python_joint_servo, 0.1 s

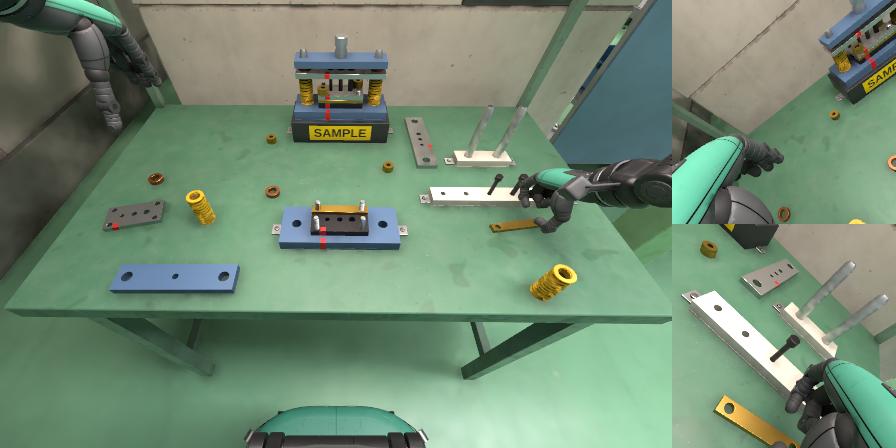R joints 108 87 -117 112 67 -40 27, 489 -378 39, 0 -1 -100, 99 13 0, 16, tips 17 25 106, 17 69 108, 7 43 74, -10 40 66, -21 39 59. L joints 99 71 -71 112 -105 81 -139, 519 282 261, -1 0 -100, -100 0 1, 96, tips 15 12 123, 21 -106 124, 4 -106 125, -13 -107 122, -28 -104 102. Torso joints 236. Base. Head 0 44. Camera 138 0 460, 62 0 -79, 0 -100 0
right.servo_j([1.878, 1.524, -2.038, 1.950, 1.169, -0.700, 0.478])
right.gripper.move(0.016)
right.move_thumb(0.017, 0.025, 0.106)
right.move_index(0.017, 0.069, 0.108)
right.move_middle(0.007, 0.043, 0.074)
right.move_ring(-0.010, 0.040, 0.066)
right.move_little(-0.021, 0.039, 0.059)
left.servo_j([1.734, 1.238, -1.238, 1.963, -1.840, 1.416, -2.427])
left.gripper.move(0.096)
left.move_thumb(0.015, 0.012, 0.123)
left.move_index(0.021, -0.106, 0.124)
left.move_middle(0.004, -0.106, 0.125)
left.move_ring(-0.013, -0.107, 0.122)
left.move_little(-0.028, -0.104, 0.102)
torso.move(0.236)
base.move(0.000, 0.000, 0.000)
head.move(0.001, 0.771)

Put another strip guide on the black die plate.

right.servo_j([1.865, 1.520, -2.043, 1.949, 1.146, -0.681, 0.496])
right.gripper.move(0.017)
right.move_ring(-0.010, 0.041, 0.065)
left.servo_j([1.734, 1.238, -1.238, 1.964, -1.840, 1.416, -2.427])
